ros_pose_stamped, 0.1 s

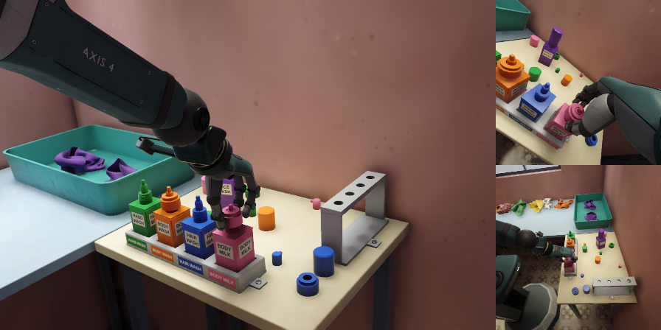R 510 80 920, 1 9 -100, 100 1 1, 36, tips 14 22 124, 24 72 125, 6 74 125. Base. Camera 7 -395 1269, 71 61 -35, 63 -78 -7
pose: {position: {x: 0.5104, y: 0.0800, z: 0.9198}, orientation: {x: -0.702, y: -0.711, z: -0.038, w: 0.028}}
gripper: {position: 0.0359}
thumb: {thumb_x: 0.0143, thumb_y: 0.0223, thumb_z: 0.1243}
index: {index_x: 0.0237, index_y: 0.0719, index_z: 0.1252}
middle: {middle_x: 0.0059, middle_y: 0.0743, middle_z: 0.1249}
base: {forward: 0.0000, left: 0.0000, turn_left: 0.000}

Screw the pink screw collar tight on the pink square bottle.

pose: {position: {x: 0.5100, y: 0.0817, z: 0.9194}, orientation: {x: -0.542, y: -0.835, z: 0.047, w: -0.088}}
gripper: {position: 0.0358}
thumb: {thumb_x: 0.0138, thumb_y: 0.0220, thumb_z: 0.1243}
index: {index_x: 0.0237, index_y: 0.0722, index_z: 0.1252}
middle: {middle_x: 0.0059, middle_y: 0.0728, middle_z: 0.1248}
base: {forward: 0.0001, left: 0.0000, turn_left: 0.000}
